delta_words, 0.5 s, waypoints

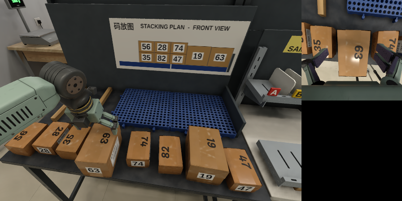R -190 397 346, 2 96 26, 100 0 -6, 120. Base. Head -1 38. Camera 1354, 0 61 79, 100 0 0

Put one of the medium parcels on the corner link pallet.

R right 3 down 4 near 20 cw 1 B500500500 E499500
